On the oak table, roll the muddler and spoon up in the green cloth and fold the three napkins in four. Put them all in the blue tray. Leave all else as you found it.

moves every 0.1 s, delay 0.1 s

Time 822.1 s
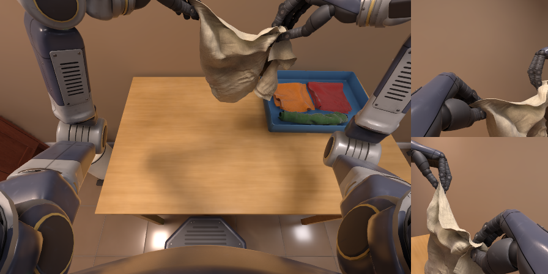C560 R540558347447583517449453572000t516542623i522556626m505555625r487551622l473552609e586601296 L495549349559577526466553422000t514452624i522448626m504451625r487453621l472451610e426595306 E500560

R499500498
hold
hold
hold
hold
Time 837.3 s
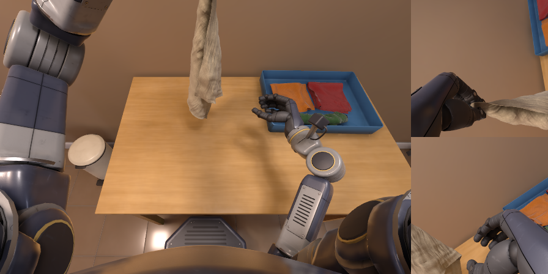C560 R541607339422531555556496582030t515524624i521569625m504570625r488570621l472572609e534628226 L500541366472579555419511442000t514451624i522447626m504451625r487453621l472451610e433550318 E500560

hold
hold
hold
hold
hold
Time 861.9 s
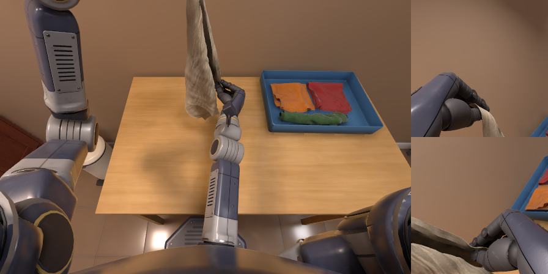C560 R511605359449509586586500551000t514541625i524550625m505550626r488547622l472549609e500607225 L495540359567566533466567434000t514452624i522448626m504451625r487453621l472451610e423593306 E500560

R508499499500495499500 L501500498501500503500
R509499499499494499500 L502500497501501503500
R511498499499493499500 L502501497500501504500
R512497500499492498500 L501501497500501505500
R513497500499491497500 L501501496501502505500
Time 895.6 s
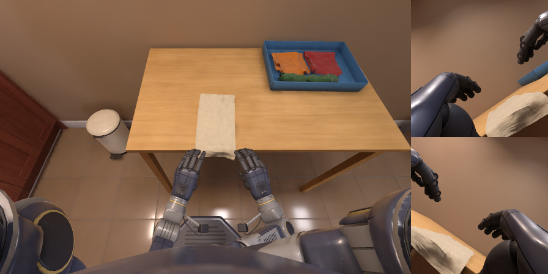C560 R531657311469549582483413545085t515497624i521597625m504597626r487597622l473595607e500610236 L494657311530549582483587454085t515503624i521403626m504404625r488403622l472404606e466611197 E500560

R491525495503500501500 L498524496503499499500
R493520497502500501500 L499520497502500499500
R495513498 L500514498
R497507498500500500500 L500508499500500500500
R499503499
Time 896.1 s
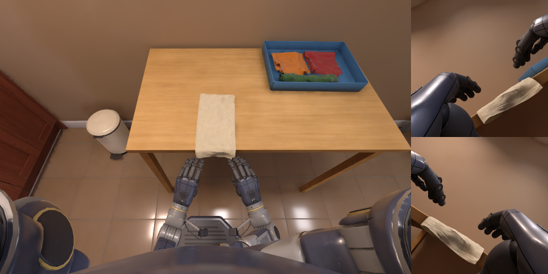C560 R526668309469544584485410541085t515497624i521597625m504597626r487597622l473595607e504614237 L494668309530544585485590458085t515503624i521403626m504404625r488403622l472404606e466616203 E500560

L500500499500500500500
hold
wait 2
L501500500
L502500500
hold
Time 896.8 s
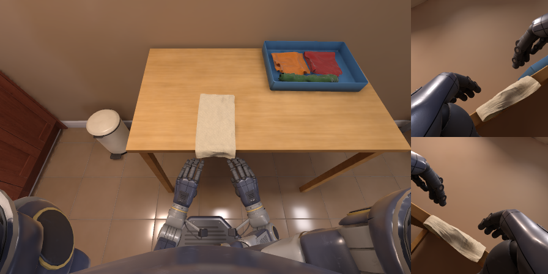C560 R526669309469544584484410541085t515497624i521597625m504597626r487597622l473595607e505614237 L494669309530544585485590459085t515503624i521403626m504404625r488403622l472404606e466617204 E500560

hold
R500500500501500500500t500499500m500501500r500501500l499503499 L500500501m500499500l500498499
R500500504502500501500e502503505 L500500504502500499500t500501500r500499500
R500499509502500501500t500499500i500501500e503504507 L500499509503500499500i500499500m500498500
R500499514503500501500 L499499514503500499500
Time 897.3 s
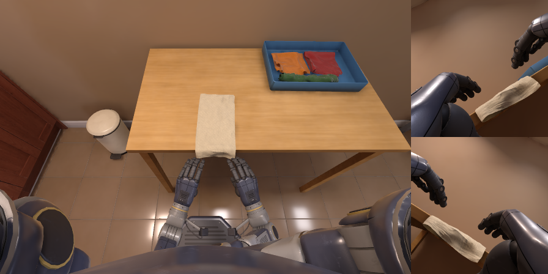C560 R526669310468543585485410540086t515496624i521597625m504597626r487598622l472597606e505615238 L494669310530543585486590460085t515503624i521403626m504403625r488403622l472403606e466617205 E500560

R500499517504500501500t500499500m500501500r500501500l500501500 L499499517504500499500r500499499l500498499
R500499519505500502500 L500499519505500499500
R499499519504500502500 L500499519504500498500
R499499517503500501500 L500499518503500499500
R498499516503500501500 L501499517502500499500e502507516
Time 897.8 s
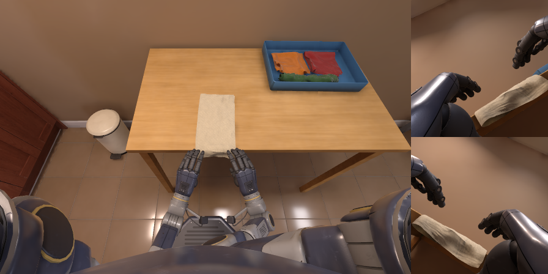C560 R525668320467536587488407534088t515495624i521598625m504598626r487599622l472597606e509618241 L494668319531536588488593466087t515504624i521402626m504402625r488402621l473403606e465623213 E500560

R498499517 L502499518502500499500e506506517
R497499517501500500500e506504501 L503499520e507505518
R496499516501500500500e508505497 L504499520501500500500e506505518
R496498515502500501500e507505500 L504498519502500500500e505504517
R496498513e504503503 L504498515e503504515
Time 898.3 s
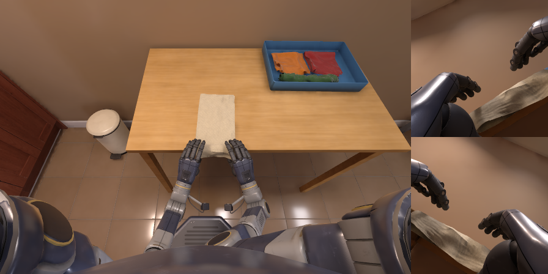C560 R524668329467533588488405530088t515495624i521598625m504598626r487599622l472597606e513621242 L495668330531532589489595470087t515504624i521402626m504402625r488401621l473403606e467626223 E500560

R497498510 L503498512e502502511
R498498505 L502497507e504500506
R499496502t500501500r500498500l500499500 L501497502t500499500m500501500r500502500l500499500e505499502
R500494499t500506501i500497501m500499500r500494500l500497501 L500494499t500494501i500502500m500502500e507498498
R500493498t500504500i500497500m500497500r500497500l500499500 L499493498t500497500i500503500m500504500r500503500l500501501e508497496
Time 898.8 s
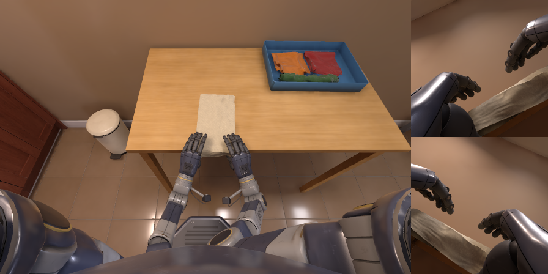C560 R522667334466531589489405529088t515495624i521598625m504598626r487598622l473596606e514622243 L497667336532531590489595471087t515504624i521402626m504402625r488402621l473403606e469627228 E500560

R500494497t500506501m500499500r500496500l499500500 L500494497t500494501m500502500r500505500l500504502e508497496
R499495497t501513501i500493501m500496500 L500495497t501487501i499506501m500504501r500505500l500505502e508496497
R500497497t500500499i500499500m500500499r500497500 L500497495t500499500i499500500m500501500r500504500e507496498
R501499496t500506500i500497500m500498500r500498500l499501500 L499498493t500493500i500504500m500503500r500503501l500502501e507497498
R501499494t500515500i500494500m500496500r500497500 L500499491t500485500i500507501m500505500e508496497
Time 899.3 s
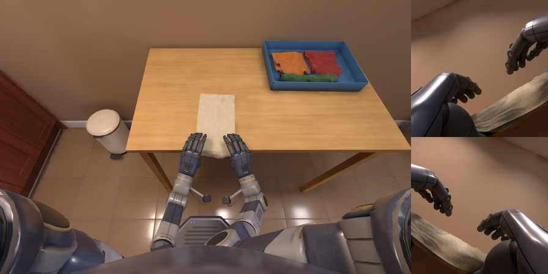C560 R522664334466532589489405530075t515503625i521592626m504595625r487593622l473591608e512620242 L496665335531531590489595470074t515496625i521408626m504407626r488408621l473408608e473625226 E500560

R500500493t501520500i499490500m500493500r500497500l500499500 L500500490t501480500i500510501m500506500r500502500l500502501e508496497
R500499493t501525498i499487500m500492500r500496500l500498501 L500499490t501475498i500512500m500508500r500503500l500503501e507496497
R501498493m500493499r500496500l500496501 L500498491t501480497i500508499r500504500l500503501e507496497
R500497492t502526496i500491499m500492500r500494500l500495500 L500496491t502478496i500507498m500505499r500504500l500504500
R500495492500500499500t502527495i500491498m500491499r500492500l500492500 L500495491500500500500t502475495i500508498m500509499r500509500l500508500
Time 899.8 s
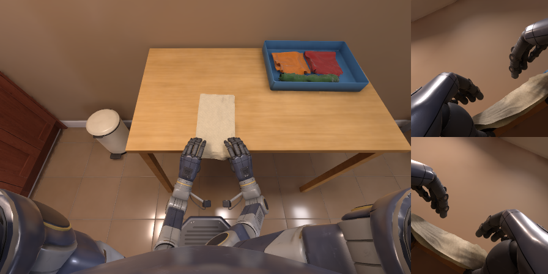C560 R523665330466532589489405530057t515510625i520579626m504587625r487588622l472590609e511620240 L496665330531532590489595470055t514488625i521420626m504415625r488412622l473411609e477623223 E500560

Rt499497499i501507499m500500501r500499500l500499500 Lt500504499i500494499m500499500r500502500l500501500e493500493
R500498499500500500500t498490499i501510500l500502500 Lt499511500m500497501e483505493
Rt498490500r500503500 Lt498520501i500491501l500497500e480507494
Rt499495500 Lt499508500m500499500e480506495
Rt501500500 L500500499t500501500e480505496
